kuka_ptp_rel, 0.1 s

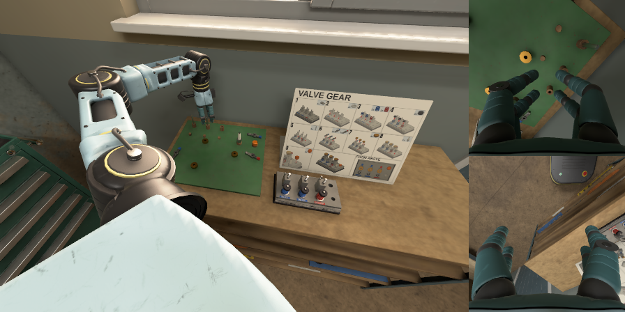R joints -5 135 22 118 -44 80 125, 375 -262 305, 0 0 -100, 0 100 0, 112, tips 19 -66 131, 19 66 131, -19 66 131, -19 -66 131. L joints 70 92 -76 80 -88 84 58, 383 600 106, 0 -1 -100, 35 94 0, 24, tips 19 21 131, 19 -20 131, -19 -20 131, -19 20 131. Torso joints 690. Base. Head 51 50. Camera 100 61 565, 40 50 -77, 78 -63 0

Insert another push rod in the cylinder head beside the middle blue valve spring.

L: PTP_REL {A1 0.09, A2 -1.20, A3 0.44, A4 -2.61, A5 -0.42, A6 0.41, A7 -0.57}
L: GRIP(24.1)
